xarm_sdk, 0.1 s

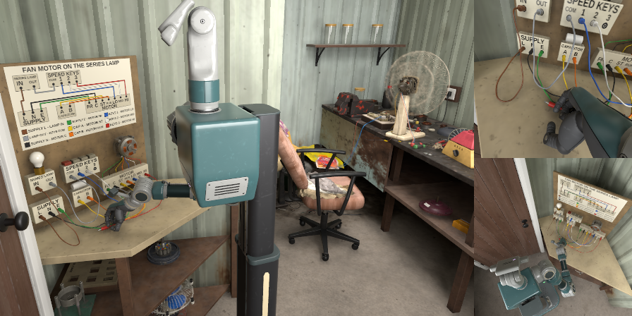R 331 -413 815, 40 18 -90, 41 -91 0, 10, tips 17 30 106, 17 66 109, 6 44 74, -10 40 66, -21 39 59. Base. Camera 248 788 1520, -31 -88 -35, -94 34 0
arm.set_servo_cartesian([330.6, -413.3, 814.9, -180.0, -26.0, 24.5])
arm.set_gripper_position(92)
arm.move_thumb(17.2, 29.6, 106.4)
arm.move_index(17.2, 66.3, 108.7)
arm.move_middle(6.3, 43.7, 74.4)
arm.move_ring(-9.8, 40.4, 65.6)
arm.move_little(-21.1, 38.8, 59.4)
base.move(0.0, 0.0, 0.0)

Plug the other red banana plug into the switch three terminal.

arm.set_servo_cartesian([328.5, -424.8, 820.1, -180.0, -26.1, 24.5])
arm.set_gripper_position(88)
arm.move_thumb(17.1, 29.8, 106.3)
arm.move_index(17.0, 64.6, 107.9)
arm.move_middle(6.3, 43.7, 74.6)
arm.move_ring(-9.8, 40.3, 65.9)
arm.move_little(-20.8, 39.6, 58.7)
base.move(0.1, 0.0, 0.0)
